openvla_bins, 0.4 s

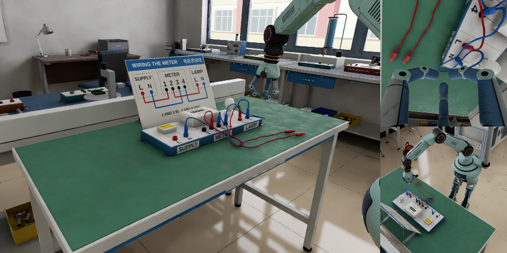R 304 -121 1152, -9 90 43, -54 -41 74, 22, tips 0 -19 133, 17 9 133, -17 10 133. Base. Camera 423, 2 -94 -35

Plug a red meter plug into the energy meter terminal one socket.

138 119 115 133 100 95 40 128 128 128 128 128 128 128 128 128 128 128 128
